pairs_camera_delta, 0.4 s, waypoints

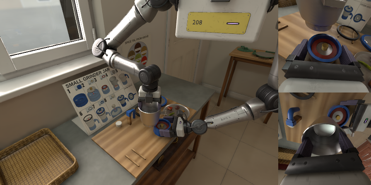R 52 70 764, 4 84 53, 99 5 -16, 78. L 132 176 832, -92 5 40, 32 -51 80, 90. Base. Camera 645, -3 -85 -53

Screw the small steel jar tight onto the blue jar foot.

R: position x=+55 y=-2 z=+3 rotation rx=+0.5 ry=+6.6 rz=+4.5 grip=+7 | L: position x=+0 y=+0 z=+0 rotation rx=-0.1 ry=+0.1 rz=-0.1 grip=-7 | base forward=-1 left=+0 turn_left=+0.0
